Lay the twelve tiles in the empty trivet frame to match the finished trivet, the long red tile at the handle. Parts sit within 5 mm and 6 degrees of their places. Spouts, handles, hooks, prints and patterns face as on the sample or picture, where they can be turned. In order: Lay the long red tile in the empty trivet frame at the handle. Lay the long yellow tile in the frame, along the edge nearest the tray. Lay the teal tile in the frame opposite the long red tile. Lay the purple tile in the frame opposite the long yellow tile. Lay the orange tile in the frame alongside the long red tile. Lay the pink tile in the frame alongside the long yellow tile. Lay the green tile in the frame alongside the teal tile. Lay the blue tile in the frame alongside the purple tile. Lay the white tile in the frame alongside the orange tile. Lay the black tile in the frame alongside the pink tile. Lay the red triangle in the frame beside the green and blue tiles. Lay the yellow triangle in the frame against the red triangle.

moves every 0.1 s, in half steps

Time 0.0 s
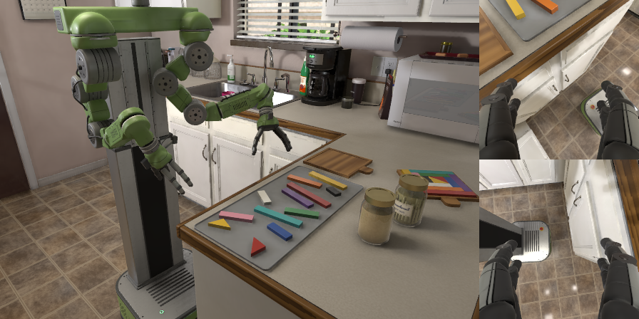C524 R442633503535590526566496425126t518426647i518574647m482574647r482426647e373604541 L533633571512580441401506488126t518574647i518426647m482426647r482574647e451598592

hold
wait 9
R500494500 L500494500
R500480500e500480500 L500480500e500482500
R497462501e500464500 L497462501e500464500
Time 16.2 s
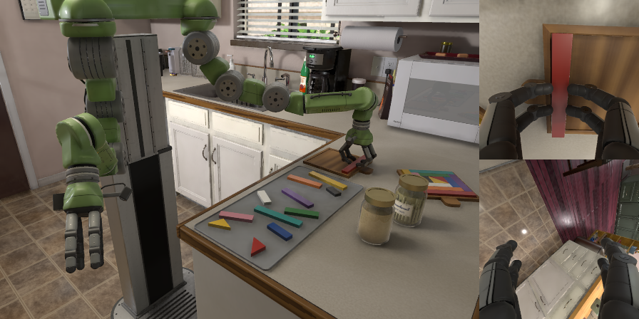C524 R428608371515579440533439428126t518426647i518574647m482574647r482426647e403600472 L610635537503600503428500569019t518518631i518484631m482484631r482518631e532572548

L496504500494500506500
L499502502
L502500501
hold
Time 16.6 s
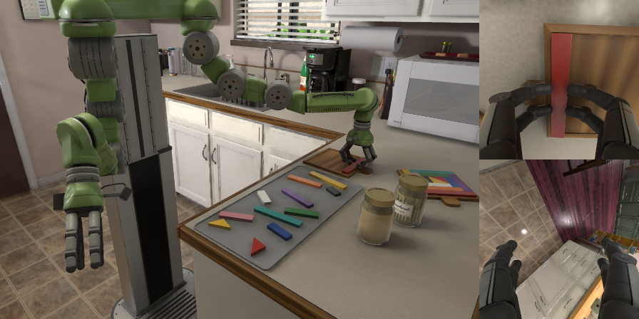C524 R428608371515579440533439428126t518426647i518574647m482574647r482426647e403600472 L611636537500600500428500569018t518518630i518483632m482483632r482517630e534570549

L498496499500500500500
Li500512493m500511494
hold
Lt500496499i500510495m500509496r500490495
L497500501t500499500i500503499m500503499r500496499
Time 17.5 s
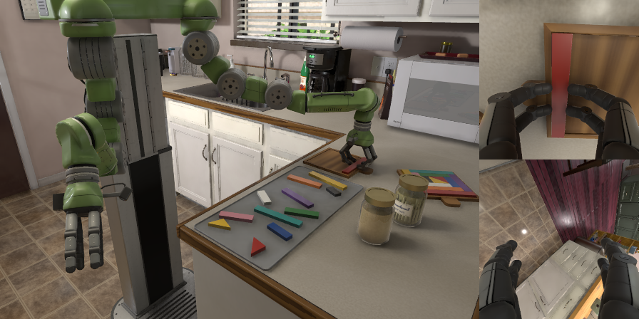C524 R428608371515579440533439428126t518426647i518574647m482574647r482426647e403600472 L611637537500600500428500569021t518519630i518482632m482482632r482518630e534570549

L496482500500502500500t500507500i500492499m500492499r500507500
L491474495500508500500t500507500i500492499m500492499r500507500
L485472491500516500500
L477476484500526500500r500503500
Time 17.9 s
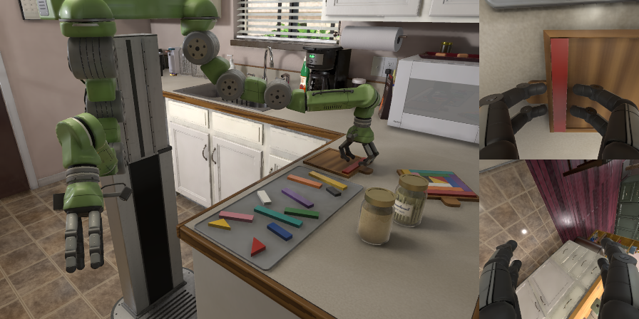C524 R428608371515579440533439428126t518426647i518574647m482574647r482426647e403600472 L610632536500600500432500573036t518526630i518474631m482474631r482525630e533570548

L472480480500534500500m500499500
L470484479500538500500
L470488479499538502500
L471492478499538502500
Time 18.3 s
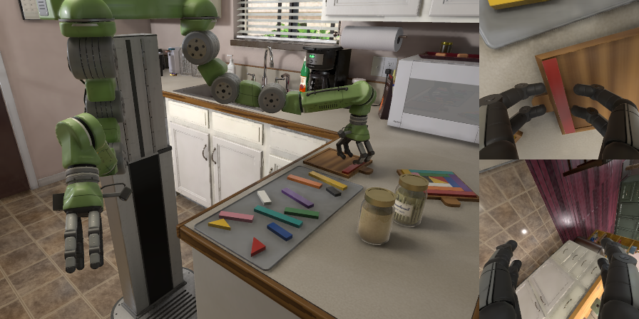C524 R428608371515579440533439428126t518426647i518574647m482574647r482426647e403600472 L604629532500600500453500588038t518527631i518473631m482473631r482527630e528573547

L471492478500536500500
L470494479500536500500
L470494479500538500500
L470494479500538500500
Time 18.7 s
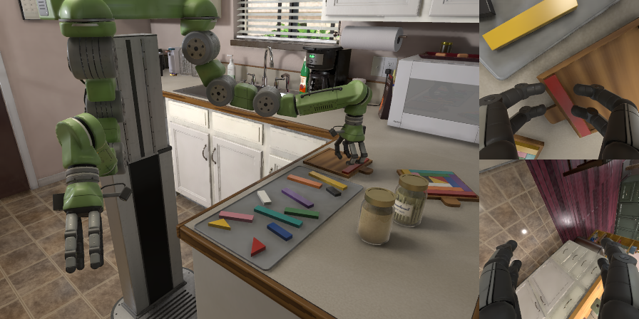C524 R428608371515579440533439428126t518426647i518574647m482574647r482426647e403600472 L599628527501600500479500598038t518527631i518473631m482473631r482527630e523576545

L470496479501536503500
L471496478501536503500
L473498479500538500500
L473498479500538500500
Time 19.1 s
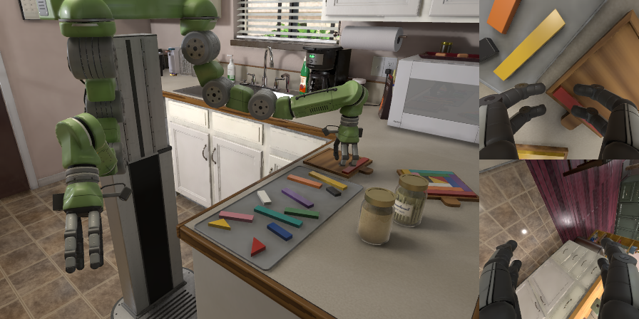C524 R428608371515579440533439428126t518426647i518574647m482574647r482426647e403600472 L593628523500600500506500600038t518527631i518473631m482473631r482527630e520578543

L470498479500538500500
L470498479500536500500
L470500479499536502500
L473502479499536502500
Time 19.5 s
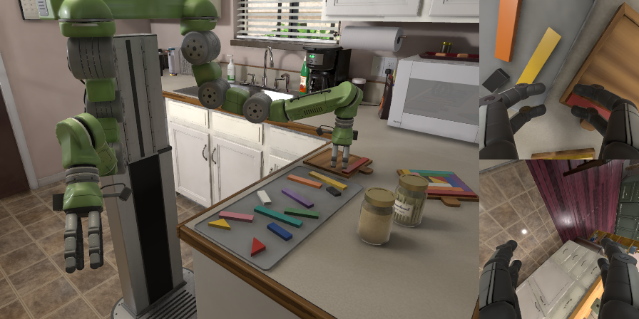C524 R428608371515579440533439428126t518426647i518574647m482574647r482426647e403600472 L587628518500600500533500595038t518527631i518473631m482473631r482527630e515581542

L472502480500538500500
L473502479500538500500
L471504478500536500500
L472504480500536500500
